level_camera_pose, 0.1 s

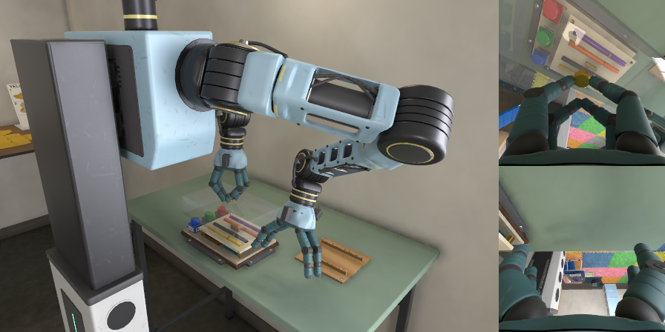R 78 480 682, -29 92 -28, 70 0 -71, 112, tips 19 -78 123, 19 78 124, -19 78 124, -19 -78 124. L -58 410 869, -8 99 -12, 96 5 -27, 17, tips 18 16 130, 19 -17 131, -19 -6 127, -19 5 127. Base. Camera 557, 0 35 94, 100 0 0
R519620420471592472570500429112t500500500i500500500m500500500r500500500 L485603467492599488596505473017t500500500i500500500m500500500r500500500 B500500500

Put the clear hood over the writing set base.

L485607467490599490596507473003t500485494i500526487m500513493r500486492
